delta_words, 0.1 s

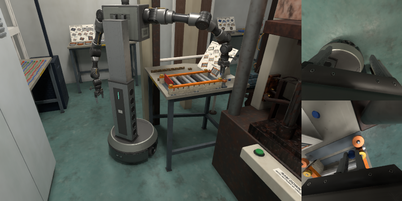R 582 577 1498, 0 100 1, 10 1 -99, 20. L -583 987 1846, 0 100 0, 28 0 96, 110. Base. Camera 1549, -1 48 88, 100 2 0

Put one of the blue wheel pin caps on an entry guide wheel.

R right 22 down 12 near 23 cw 1 close 10 L right 0
